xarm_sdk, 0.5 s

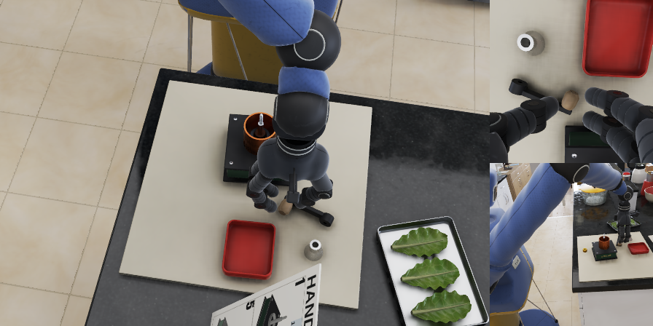R 731 136 70, 0 -1 -100, 4 -100 1, 28, tips 0 -26 177, 15 24 178, -15 24 178. Camera 1299 131 1122, -51 -6 -86, -15 99 2
arm.set_servo_cartesian([731.3, 136.1, 70.1, 179.6, 0.1, 2.2])
arm.set_gripper_position(155)
arm.move_thumb(0.0, -25.9, 176.7)
arm.move_index(15.2, 24.5, 177.9)
arm.move_middle(-15.2, 24.5, 178.2)

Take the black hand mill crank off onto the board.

arm.set_servo_cartesian([733.1, 136.0, 55.0, 179.6, 0.1, 2.2])
arm.set_gripper_position(157)
arm.move_thumb(0.0, -25.8, 176.6)
arm.move_index(15.2, 24.3, 177.9)
arm.move_middle(-15.2, 24.5, 178.4)
